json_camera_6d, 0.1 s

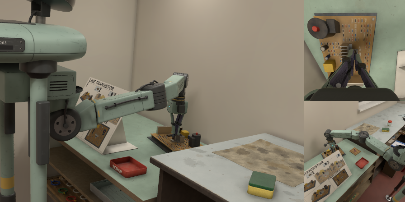R 110 141 1727, -9 97 22, -91 2 -42, 2. Base. Camera 595, 8 -97 -22
{"arm": {"position": [0.110, 0.141, 1.727], "rotation": [0.411, 0.239, -0.880, -0.908, 0.017, -0.420], "gripper": 0.002}, "base": [0.000, 0.000, 0.000]}

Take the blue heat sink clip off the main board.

{"arm": {"position": [0.110, 0.139, 1.726], "rotation": [0.411, 0.236, -0.881, -0.908, 0.014, -0.420], "gripper": 0.000}, "base": [0.000, 0.000, 0.000]}
